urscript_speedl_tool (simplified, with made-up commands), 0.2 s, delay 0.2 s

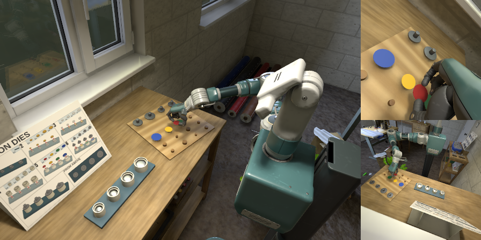R 30 818 929, 1 100 0, -84 0 54, 16, tips 17 25 106, 17 68 108, 7 45 64, -10 42 58, -22 41 53. Base. Camera 889, 4 65 76, 100 -6 0

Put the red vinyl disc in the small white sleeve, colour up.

speedl(in_tool([0.237, 0.011, 0.002, 0.02, -0.01, -0.25]), a=5)
rq_move(253)
set_thumb([0.000, 0.000, 0.000])
set_index([0.000, 0.000, 0.000])
set_middle([0.000, 0.000, 0.000])
set_ring([0.000, 0.000, 0.000])
set_little([0.000, 0.000, 0.000])
set_base([0.000, 0.000, 0.00])
